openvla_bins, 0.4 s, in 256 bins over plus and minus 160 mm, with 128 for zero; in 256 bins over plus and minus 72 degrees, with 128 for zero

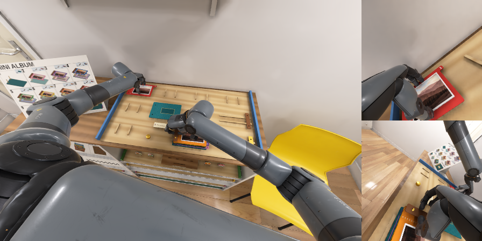R -24 62 670, 1 55 84, -95 -26 18, 6, tips 17 29 108, 25 59 110, 6 45 63, -14 43 56. L -257 -213 876, 0 56 83, -14 82 -55, 67, tips 17 -5 124, 27 -89 125, 6 -89 125, -16 -88 121. Base. Head 19 56. Camera 644, 0 -56 -83

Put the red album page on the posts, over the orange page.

128 133 135 128 128 128 0 128 128 128 128 128 128 128 128 128 128 128 128 128 128 128 128 128 128 178 128 128 128 128 128 128 128 128 128 128 128 128 128 128 128 128 128
